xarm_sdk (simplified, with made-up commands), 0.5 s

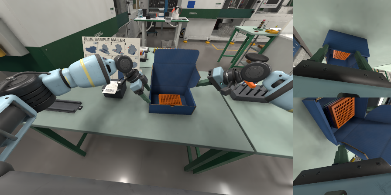R 626 -229 139, 46 60 -66, -2 75 66, 0. L 575 30 89, 2 -53 -85, 100 4 -1, 84. Base. Head 5 46. Camera 191 7 462, 69 6 -72, 9 -100 0
right.set_servo_cartesian([625.6, -229.1, 138.8, 135.0, 20.8, 162.1])
right.set_gripper_position(0)
left.set_servo_cartesian([574.9, 30.3, 88.6, -179.4, 32.2, 92.8])
left.set_gripper_position(652)
base.move(0.0, 0.0, 0.0)
head.move(4.9, 46.0)

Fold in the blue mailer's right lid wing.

right.set_servo_cartesian([626.8, -196.9, 142.1, 134.9, 20.5, 162.4])
right.set_gripper_position(3)
left.set_servo_cartesian([576.0, 29.2, 68.0, -179.7, 30.6, 92.9])
left.set_gripper_position(649)
base.move(0.0, -0.1, 0.0)
